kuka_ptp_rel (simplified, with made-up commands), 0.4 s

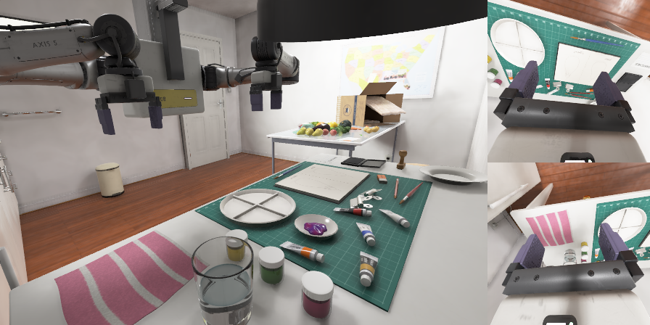R joints 79 68 -73 126 90 -98 57, 408 -318 1000, 0 0 -100, 0 100 0, 94. L joints 90 28 -83 105 91 -97 77, 489 78 1020, 0 0 -100, 0 100 0, 94. Torso joints 375. Base. Camera 921 -530 1042, -64 72 -27, 75 66 -5

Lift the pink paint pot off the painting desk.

R: PTP_REL {A1 -0.10, A2 0.26, A3 -0.04, A4 0.40, A5 0.07, A6 0.06, A7 0.15}
L: PTP_REL {A1 -0.11, A2 0.08, A3 -0.02, A4 0.44, A5 0.06, A6 0.04, A7 0.36}
SET_base({forward 106.7, left -4.0, turn_left 3.49})
